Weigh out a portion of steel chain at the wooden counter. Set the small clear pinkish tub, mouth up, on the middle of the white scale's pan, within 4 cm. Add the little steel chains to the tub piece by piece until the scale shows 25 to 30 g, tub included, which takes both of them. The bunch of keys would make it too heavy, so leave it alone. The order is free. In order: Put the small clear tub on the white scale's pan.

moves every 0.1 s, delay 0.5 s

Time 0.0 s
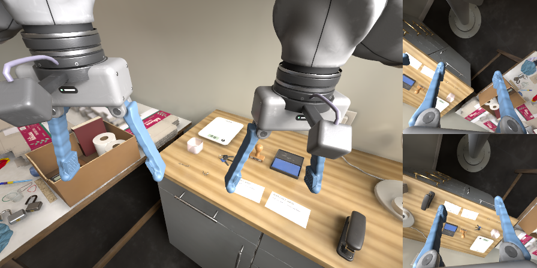C534 R531562304500600500400500501124e611518296 L467553302500600500400500501124e391522309

hold
R501502502500505500500 L501505508502501499500
R502504506500513500500 L504512520504504497500
R504507510500520500500 L506521534507506495500
R505510514500524500500 L508529546510508493496
R505512516500525500500 L510533554512509492500
R506513518500525500500 L510535557513510492500
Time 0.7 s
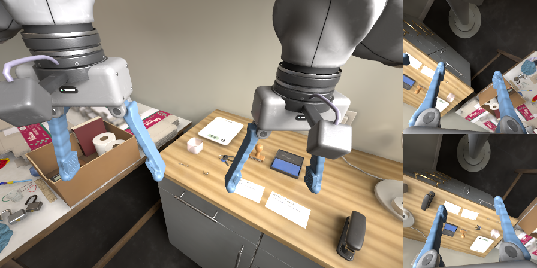C534 R531562304500600500400500501124e611518296 L467553303500600500400500501124e391522309

R506514519500525500500 L511536559514510492500e489535502
R507515520500525500500 L511536560515510493495e489537501
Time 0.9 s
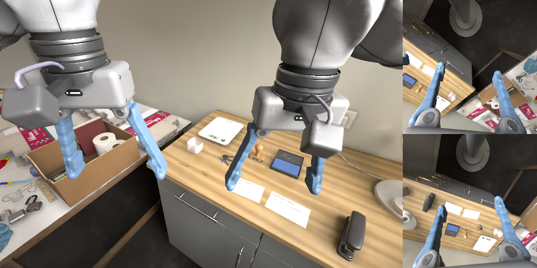C534 R531562304500600500400500506124e612518297 L468554305501600502400501502124e391523310

R507516521500525500500 L511536560516510493500
R508516523501526500500 L511536560516510493500
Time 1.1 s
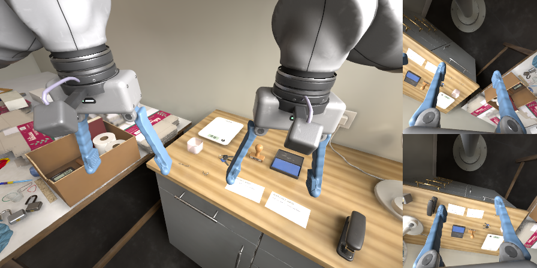C534 R532564307500600500403500523124e612520297 L469560314506600508400505508120e389527310

R508516523501526500500 L511536560516510493500
R509517524500526500500 L510536560516510493496
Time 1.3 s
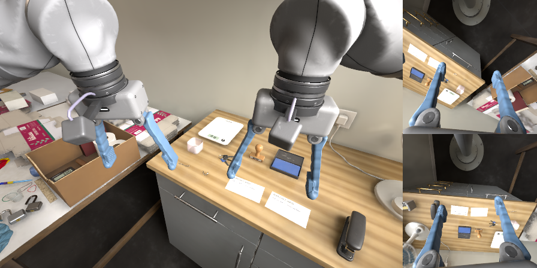C534 R533566310500600500407500536124e613521297 L471566323511598514401509514120e387532310

R508517524500525500500 L510535560516510494500
R508518524500525500500 L510535560517509494500
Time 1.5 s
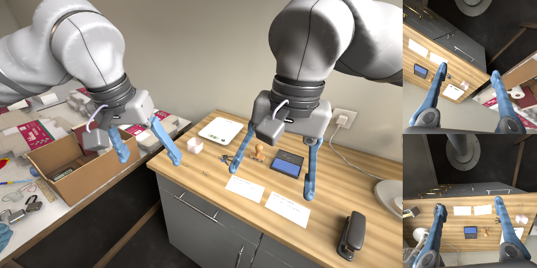C534 R534569313500600500413500549124e614523297 L473572333516597521403512520115e385537310

R508517524501525499500 L511536560517509495500
R509518523500525499500 L511536560517508495496e501539498
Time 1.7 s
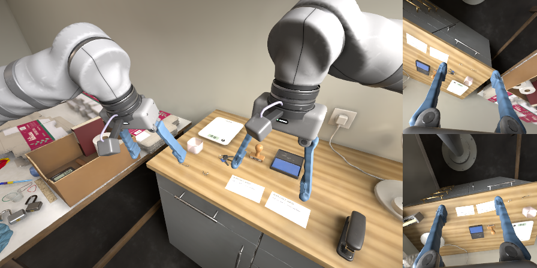C534 R535572317500600500421500562124e614525298 L475578342521594528405513527115e384543310

R508517523501525500500 L511536560518508495500e503537499
R508516523501525500500 L510535560518508495500e503530499
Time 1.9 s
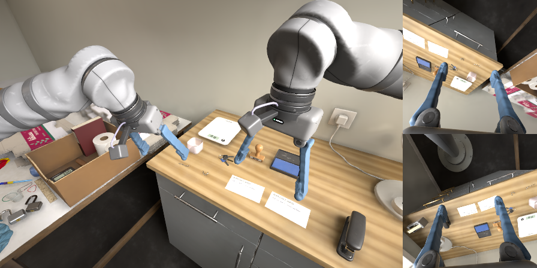C534 R537574321500600500431500573124e615527298 L477583352526590534407514533111e383549310

R507516522501525500500 L510535559518508496500e504521500
R507515521500525500500 L510535559518507496495e507516503
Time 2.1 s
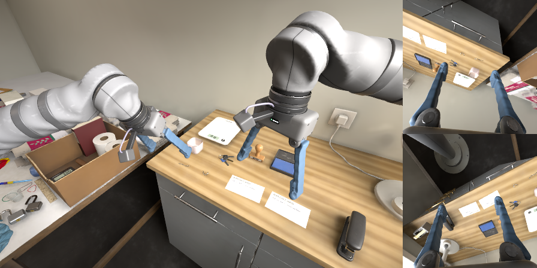C534 R538577324500600500442500582124e616529299 L478589362531586540409514540111e382554310

R507514519500526500500 L510533556517507497500e509515505
R507513518500526500500 L509530551516506497500e511512506
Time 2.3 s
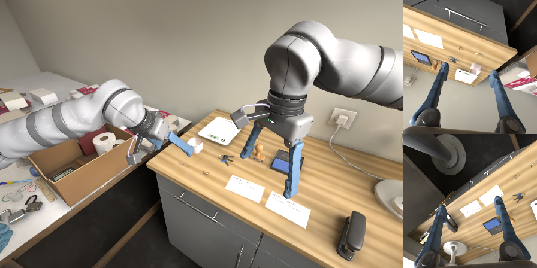C534 R539580328500600499454501589124e616531299 L480595371535582546412513545107e382560310

R506512515500525500500 L507524541513505497500e510510506
R505510514501525500500e499514504 L506518531510503498500e509509505
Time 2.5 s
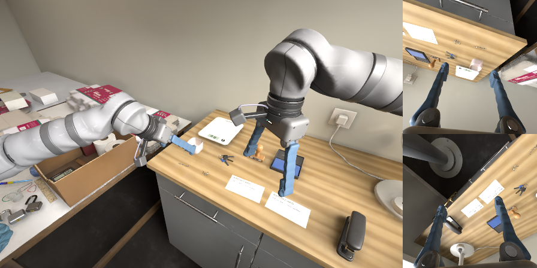C534 R541583332500600500468500595124e616534300 L482601381539576552414510550107e383566310

R503507510501520500500 L504511520507502498500
R502504506 L502506511504501499497
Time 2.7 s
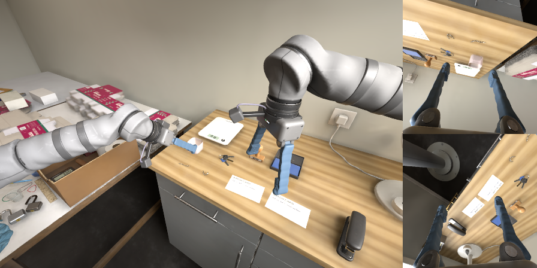C534 R542585335500600500482500598124e616536300 L484607391543570557417507555102e384568310

hold
R500501501500502500500
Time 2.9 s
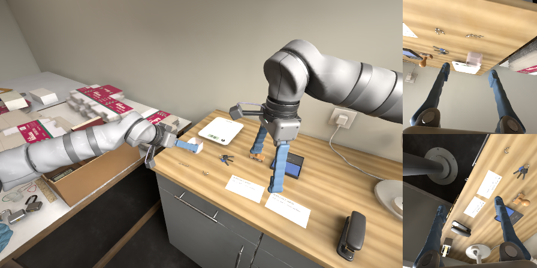C534 R543587338500600500493500600124e616538301 L485610397545566560418504557102e386570311

hold
hold
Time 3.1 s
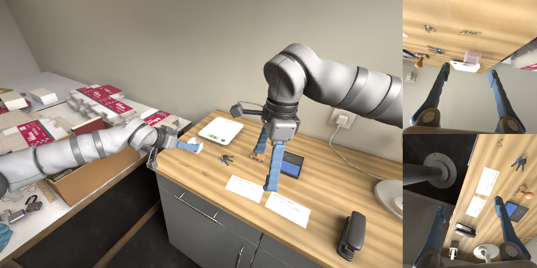C534 R544589340500600500510500599124e616540301 L486614404548561563420501560102e388572312

hold
hold
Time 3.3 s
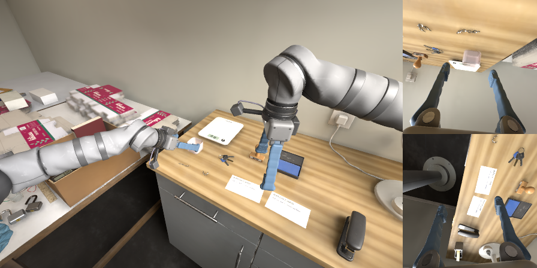C534 R544589341500600500517500599124e616541302 L486615405549559564420500560102e388573312

R500500500500508500500 L505508507500498500489
R500500500500516500500 L510517515500497500500
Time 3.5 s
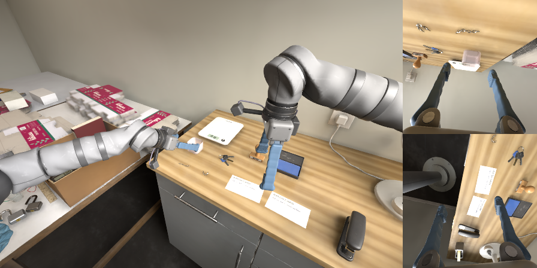C534 R544590342500600500518500598124e616542302 L486615406549559564420500560099e388573313

R500500500500522500500 L515525521500496500500
R500500500500524500500 L516527523500496500500
R500500500500525500500 L514525521e525510512
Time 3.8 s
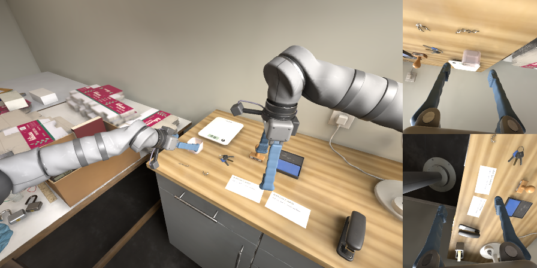C534 R544590342500600500518500598124e616542302 L486615406549559564420500560099e388573313

R500500500500526500500 L512521517501498500492e521503511
R500500500500526500500 L507513511
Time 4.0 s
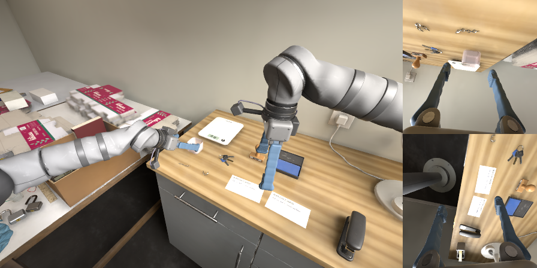C534 R544590342500600500522500598124e616542302 L487616407548559565420500560099e389573313

R500500500500525500500 L504506506500500500479
R500500500500525500500 L501502502500500500500
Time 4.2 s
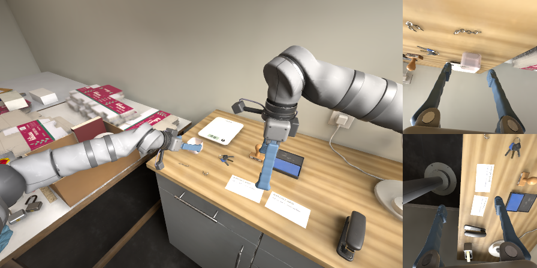C534 R544590342500600500535500594124e616543302 L490621410547559566418500558088e393575315

R500500500500524500500
R500500500500517500500
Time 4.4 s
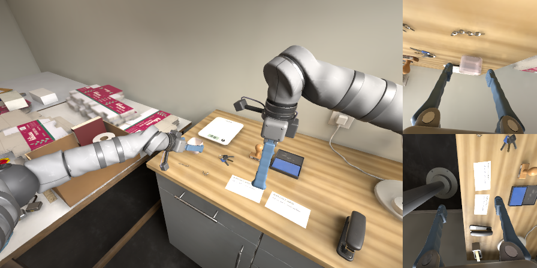C534 R544590342500600500548500588124e615543302 L492625414546559566418500557083e397578317

hold
L500500500500500500497
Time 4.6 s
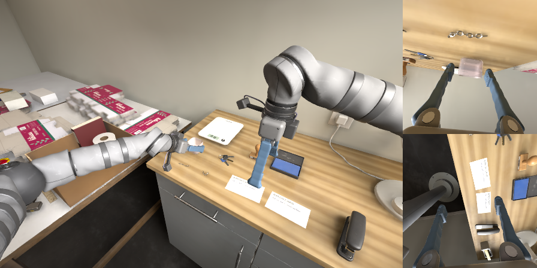C534 R544590342500600500560500580124e615544302 L493627415546559567417500556075e400578318

R500500500500501500500
hold
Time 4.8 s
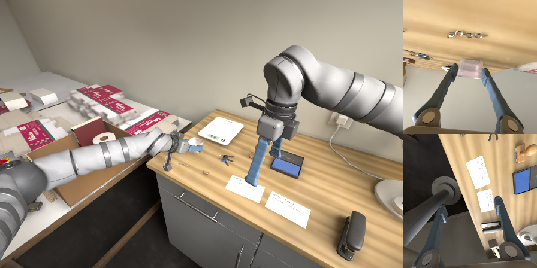C534 R544590342500600500571500571124e615545303 L493627416546559567417500556061e400577319

hold
R500500500500508500500 L500489500
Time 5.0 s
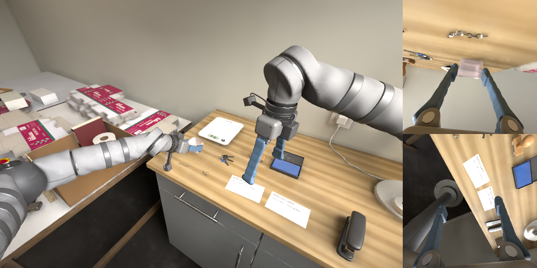C534 R544590342500600500577500563124e615546303 L493627416546559567417500556061e400577319

R500500500500516500480 L500477497
R500500500500522500500e498508502 L498466485498500502500
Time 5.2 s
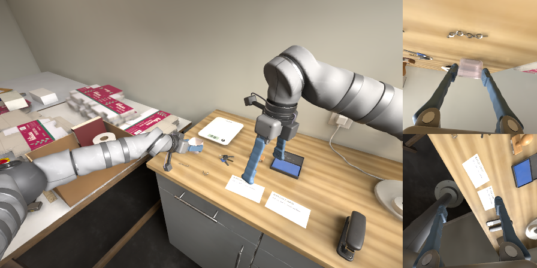C534 R544590342500600500578500562124e615546303 L493627416546559567417500556061e400577319

R500500500500524500461 L496465469495500503500
R500500500500525500500 L493474451493500505500
R499501501500525500460 L491487438490500506500
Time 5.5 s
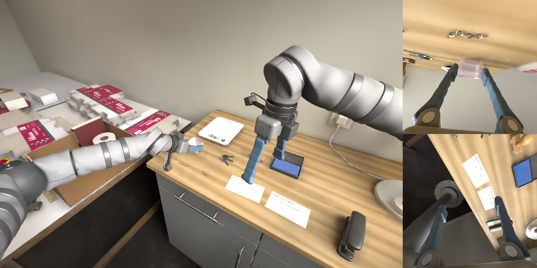C534 R544590342500600500579500562124e615546303 L493627416546559567417500556061e400577319

R493510508500525500460 L490497431489500507500
R486520518500525500461 L490501428488500508500
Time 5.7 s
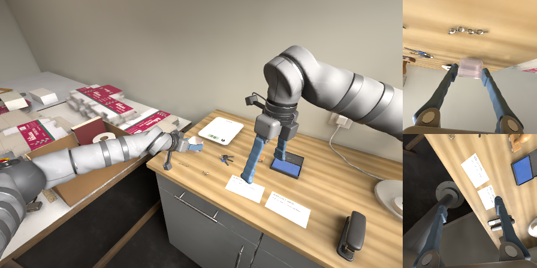C534 R544590342500600500583500556124e615546303 L493624416546559567417500556061e400576319

R477531528500525500500e474518517 L490502426488500508500
R471538535500525500476e467520520 L490502426488500508500
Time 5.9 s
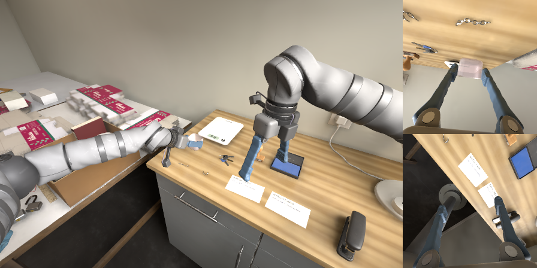C534 R544590342500600500589500545124e615548303 L493618412545560566417500556061e397572318

R468543539500525500500 L489502425488500508500
R465545541500525500479 L489504427489500507500
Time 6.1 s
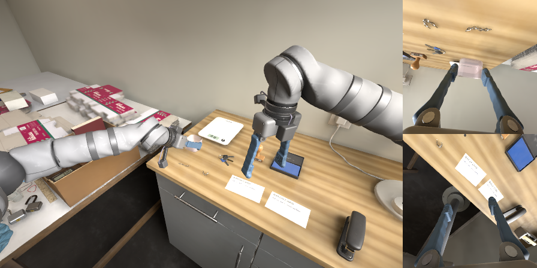C534 R544590342500600500594500535095e614549304 L492616405543563564417500556061e393568317

R461544540501525500500 L490514431491500506500
R456541537501525500500e449520518 L491527440
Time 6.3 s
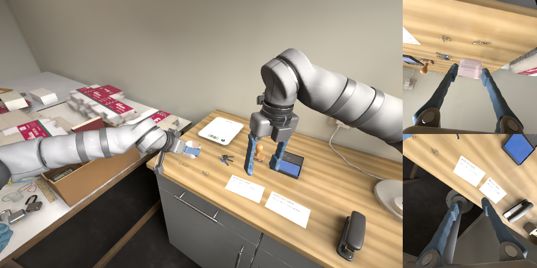C534 R542592344500600500598500518050e612551305 L490615391540570559417500556061e389564315

R450537534501525500500e444515517 L494542458
R447533531501525499500e441509515 L497552476
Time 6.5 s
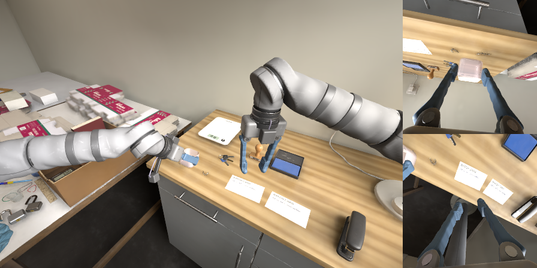C534 R539596348500600500600500507040e607554308 L489615382538574556417500556061e387562313

R448528527502524500500e441508512 L499550490
R453524523502521500500 L500542496
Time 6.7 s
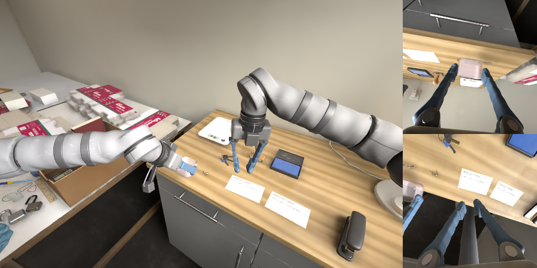C534 R533605356500600499599500489010e601558312 L487615367534579550417500556061e384559312

R463518518502515500500 L500527499
R473513513 L500514499
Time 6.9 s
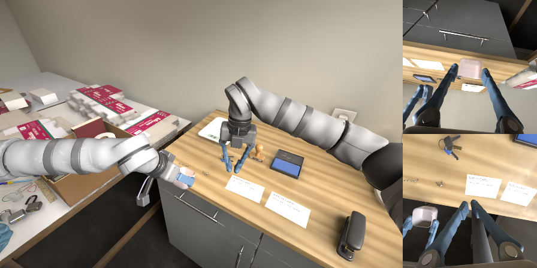C534 R526612362500600499597500475007e593562315 L485619357531582548417499556061e383559310

R484507508
R492503504
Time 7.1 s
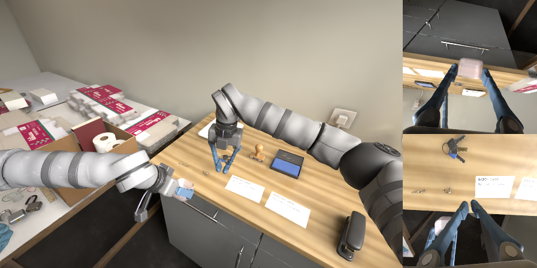C534 R518618368500600498592499461007e583564318 L484627352531583547417499556061e382563309

hold
hold
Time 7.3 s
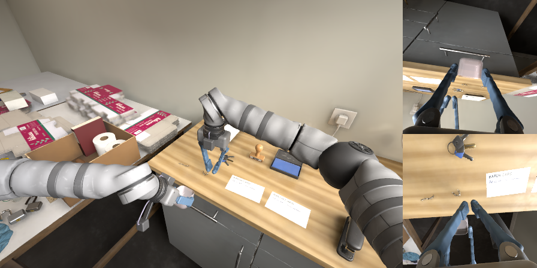C534 R510622371500600499587499450007e574565319 L484634351531583547417500556061e383567309

hold
hold
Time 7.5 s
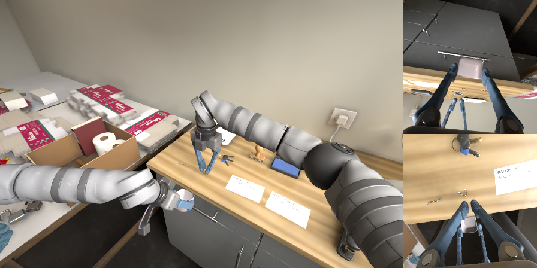C534 R505624374500600499583499444007e567566320 L484638351531583546417500556061e383569309

R507502509 L502500501
R514505517 L504500502
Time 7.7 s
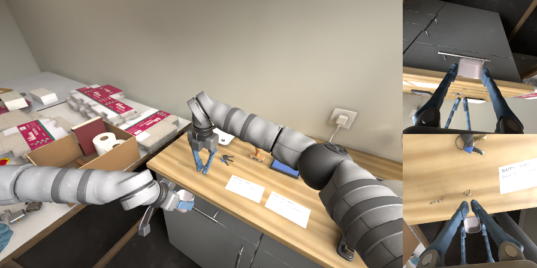C534 R503625375501600500583499444007e565566320 L484638351531583546417500556061e383569309

R521508525 L507500503
R523511528 L507500503
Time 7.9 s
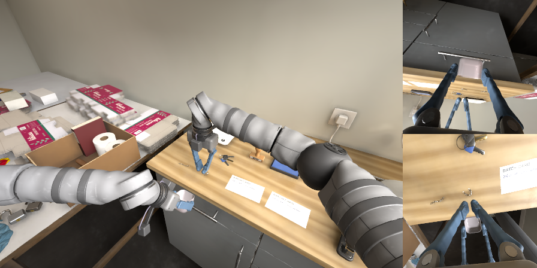C534 R502625375500600500583500444007e565566320 L484638351531583546417500556061e383569309

R519516524
R514521517 L503500501
R508522509
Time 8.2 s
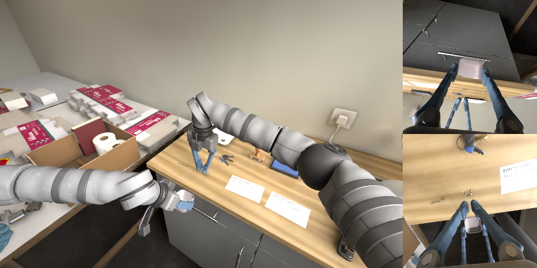C534 R503625376500600500583500444007e565566320 L484638351531583546417500556061e383569309

R504519505
R502513502
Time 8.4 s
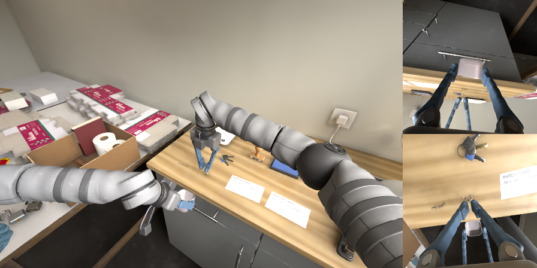C534 R506626379500600500583500444007e564566320 L485638351531583546417500556061e384569310

hold
hold
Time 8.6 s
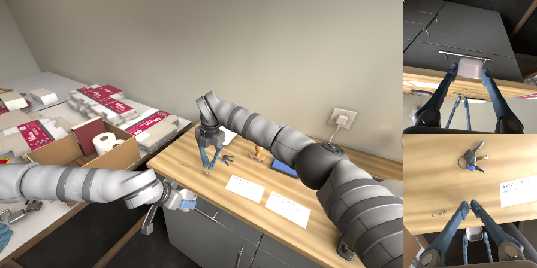C534 R509628383500600500583500444007e563566320 L486638352531583546417500556061e385569310

hold
R496501493 L501500502
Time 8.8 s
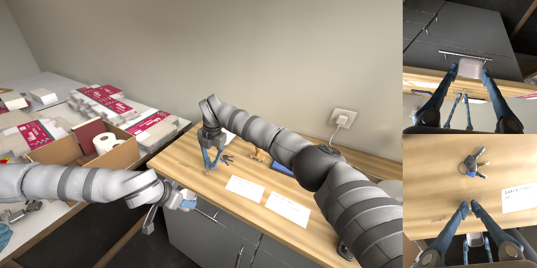C534 R511632386500600500583500444007e562568320 L487638352531583546417500556061e385569311

R491501486 L502500503
R484501477
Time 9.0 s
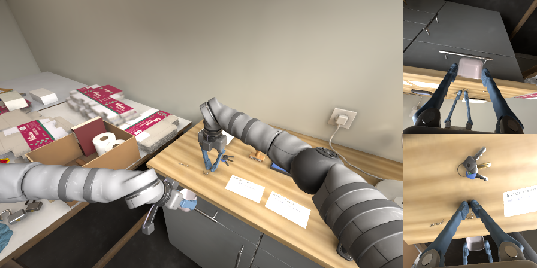C534 R512635386500600500583500444007e562569320 L487638352531583546417500556061e385569311

R480501471
R479501468e509502499
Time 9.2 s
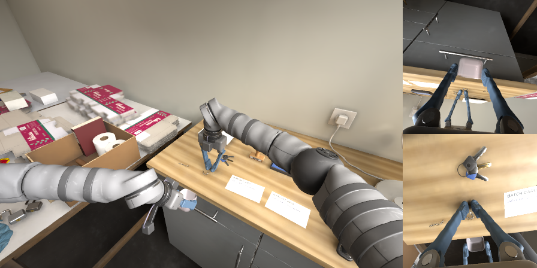C534 R512635386500600500583500444007e562569320 L487638352531583546417500556061e385569311

R479501467
R479501467
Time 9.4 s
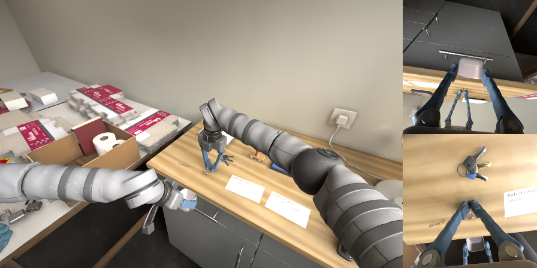C534 R512635386500600500583500444007e562570320 L487638352531583546417500556061e385569311

R479501468
R479501468
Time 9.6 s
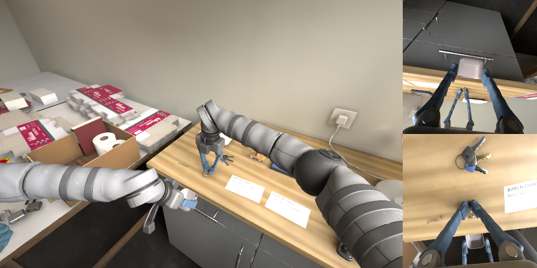C534 R509635382500600501583500444007e564570319 L487638352531583546417500556061e385569311

R479501468
R480501471
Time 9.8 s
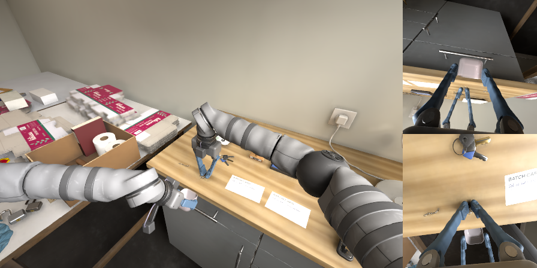C534 R505635377500600501583500444007e565571319 L487638352531583546417500556061e385569311

R483499476
R489491485
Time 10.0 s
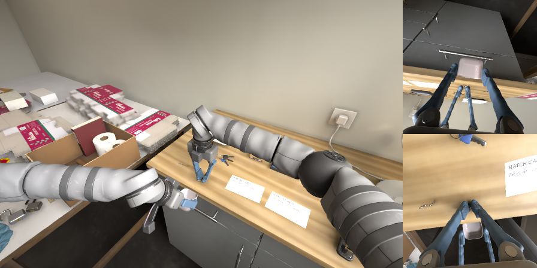C534 R502635372500600501583500444007e567571319 L487638352531583546417500556061e385569311

R494481495500498500500
R495474508503493500500
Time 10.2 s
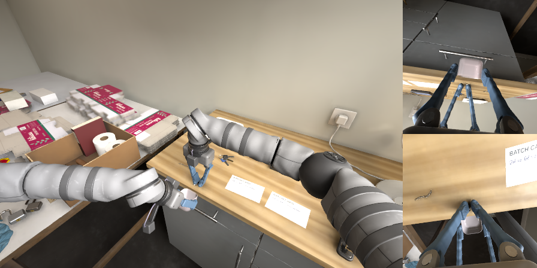C534 R498635366500600501583500444007e567572319 L487638352531583546417500556061e385569311

R493475518507487499506 L499500502
R489483527510482499500 L495500504
